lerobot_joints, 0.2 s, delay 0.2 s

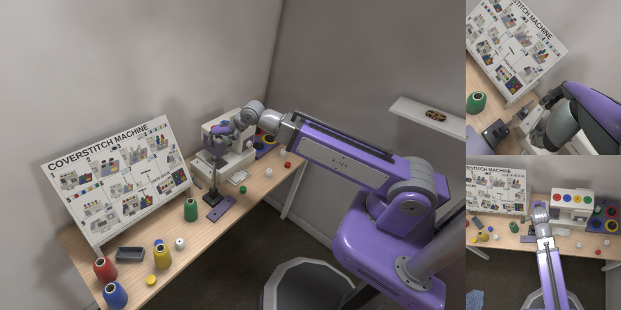R joints -10 96 29 -1 -59 1, 657 121 291, 1 0 -100, 99 16 1, 49, tips 15 15 122, 24 79 123, 6 80 123, -9 32 78, -18 32 70. Torso joints 694. Base. Camera 203 705 921, 41 -63 -66, -79 -61 8
{"j1.pos": -10.1, "j2.pos": 96.5, "j3.pos": 28.5, "j4.pos": -1.0, "j5.pos": -59.1, "j6.pos": 1.2, "grip.pos": 53, "thumb_x.pos": 14.8, "thumb_y.pos": 15.1, "thumb_z.pos": 121.9, "index_x.pos": 24.2, "index_y.pos": 79.4, "index_z.pos": 123.2, "middle_x.pos": 6.1, "middle_y.pos": 79.8, "middle_z.pos": 122.8, "ring_x.pos": -8.5, "ring_y.pos": 31.7, "ring_z.pos": 78.4, "little_x.pos": -17.9, "little_y.pos": 32.4, "little_z.pos": 70.1, "t1.pos": 693.5, "forward.pos": 0.0, "left.pos": 0.0, "turn_left.pos": 0.0}

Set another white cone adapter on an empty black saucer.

{"j1.pos": -21.8, "j2.pos": 91.7, "j3.pos": 36.5, "j4.pos": -10.5, "j5.pos": -55.7, "j6.pos": 17.4, "grip.pos": 53, "thumb_x.pos": 14.8, "thumb_y.pos": 15.7, "thumb_z.pos": 122.0, "index_x.pos": 24.1, "index_y.pos": 78.8, "index_z.pos": 123.2, "middle_x.pos": 6.1, "middle_y.pos": 79.9, "middle_z.pos": 122.8, "ring_x.pos": -8.5, "ring_y.pos": 31.5, "ring_z.pos": 77.7, "little_x.pos": -17.6, "little_y.pos": 32.8, "little_z.pos": 70.8, "t1.pos": 693.5, "forward.pos": 0.0, "left.pos": 0.1, "turn_left.pos": 0.0}
